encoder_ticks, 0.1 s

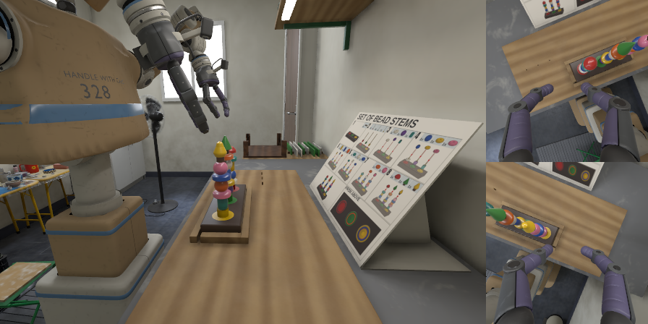R joints 133 38 -106 134 -69 9 -102, 369 -200 272, 36 13 -92, 34 -94 0, 45, tips 0 -31 146, 0 30 147. L joints 137 29 -107 136 -64 9 -92, 350 161 272, 37 -14 -92, -35 -94 0, 44, tips 0 31 146, 0 -30 147. Torso joints 506. Base. Camera 465 -577 300, -6 97 -25, 100 6 -2
3565,2477,847,3571,1262,2149,889,45,0,-31,146,0,30,147,3611,2379,830,3600,1323,2147,1007,44,0,31,146,0,-30,147,506,0,0,2048

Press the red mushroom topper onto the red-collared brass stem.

done
